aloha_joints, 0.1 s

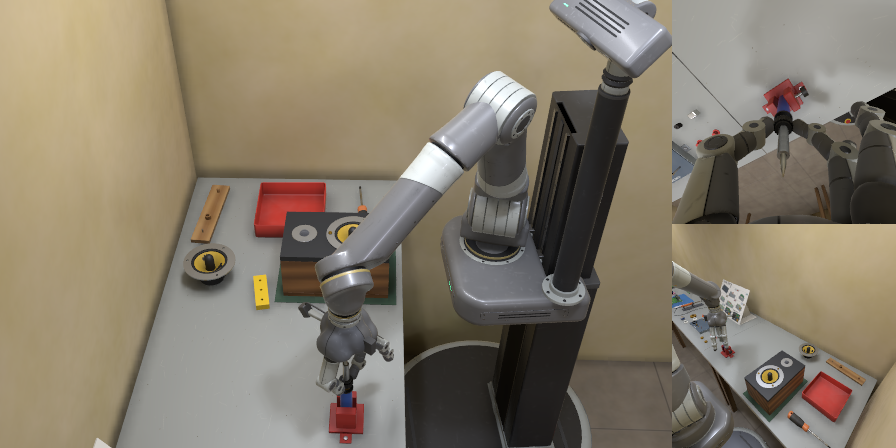R joints -72 20 -33 109 -4 64 147, 412 346 138, 0 0 -100, -66 -75 0, 21, tips 0 -24 176, 30 96 176, 0 20 178, -30 98 176. Torso joints 672. Base. Camera 450 1254 1331, -2 -75 -66, -100 5 -2
[-1.262, 0.348, -0.576, 1.902, -0.069, 1.120, 2.568, 0.14, 0.000, -0.024, 0.176, 0.030, 0.096, 0.176, 0.000, 0.020, 0.178, -0.030, 0.098, 0.176, 0.672, 0.000, 0.000, 0.000]

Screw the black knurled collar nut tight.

[-1.306, 0.357, -0.628, 1.901, -0.049, 1.126, 2.810, 0.04, 0.000, -0.014, 0.172, 0.030, 0.096, 0.176, 0.000, 0.004, 0.171, -0.030, 0.097, 0.176, 0.672, 0.000, 0.000, 0.000]
